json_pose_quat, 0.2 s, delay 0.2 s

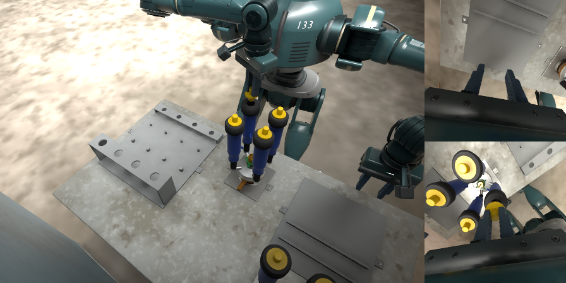R 341 -1 1090, 0 0 -100, -50 -86 1, 15. L 416 367 950, 1 0 -100, -4 -100 0, 40. Base. Camera 868 186 1537, -54 -34 -77, -48 88 -5
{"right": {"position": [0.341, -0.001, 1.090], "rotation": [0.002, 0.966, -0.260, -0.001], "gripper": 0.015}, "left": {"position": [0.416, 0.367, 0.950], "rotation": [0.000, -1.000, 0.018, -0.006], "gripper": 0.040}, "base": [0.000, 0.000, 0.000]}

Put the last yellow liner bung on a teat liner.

{"right": {"position": [0.340, -0.002, 1.072], "rotation": [0.002, 0.966, -0.260, 0.009], "gripper": 0.009}}
